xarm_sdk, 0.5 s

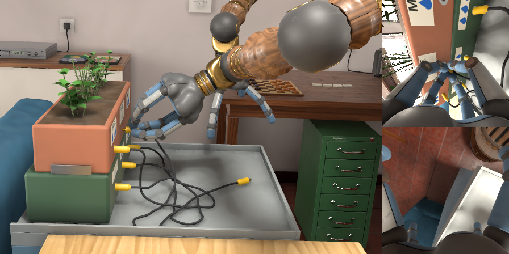R 584 -180 86, -6 -22 -97, 25 94 -22, 195, tips 0 -136 159, 137 0 162, 0 138 162, -139 0 162. L 783 173 151, 83 15 -54, -25 -77 -59, 5, tips 0 19 178, 5 4 174, -5 -5 174, -20 -1 178. Camera 495 1308 510, 13 -95 -30, -99 -14 3
right.set_servo_cartesian([584.0, -179.5, 86.1, -167.0, -0.2, 164.9])
right.set_gripper_position(850)
right.move_thumb(0.0, -136.3, 158.9)
right.move_index(136.6, 0.1, 162.4)
right.move_middle(0.3, 137.8, 161.7)
right.move_ring(-138.7, 0.2, 161.7)
left.set_servo_cartesian([782.8, 173.5, 150.7, -132.2, -36.6, -51.1])
left.set_gripper_position(20)
left.move_thumb(0.0, 18.8, 177.5)
left.move_index(5.4, 4.3, 173.5)
left.move_middle(-4.7, -5.3, 173.9)
left.move_ring(-19.8, -1.1, 177.7)

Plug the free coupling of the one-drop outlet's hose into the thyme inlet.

right.set_servo_cartesian([584.3, -179.2, 86.1, -167.0, -0.2, 164.9])
right.move_thumb(0.0, -136.3, 159.0)
right.move_index(137.9, 0.1, 161.3)
right.move_middle(0.4, 137.8, 161.7)
right.move_ring(-138.6, 0.2, 161.8)
left.set_servo_cartesian([788.5, 175.0, 153.3, -120.9, -40.5, -60.1])
left.set_gripper_position(2)
left.move_thumb(0.0, 1.3, 166.9)
left.move_index(-11.0, 0.3, 161.3)
left.move_middle(0.4, 11.9, 161.5)
left.move_ring(4.2, 7.5, 162.7)
